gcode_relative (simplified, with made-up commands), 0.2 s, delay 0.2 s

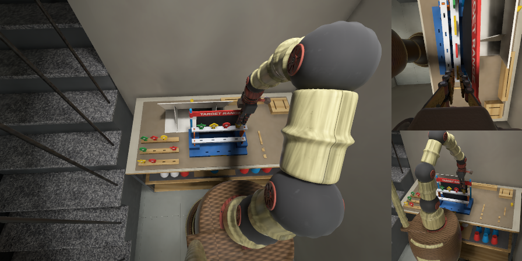R 495 -123 261, 1 0 -100, 99 -10 1, 13. Base. Camera 42 180 1036, 48 -7 -88, -14 -99 0

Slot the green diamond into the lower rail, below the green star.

G91 G1 X-15.9 Y39.7 Z-3.2
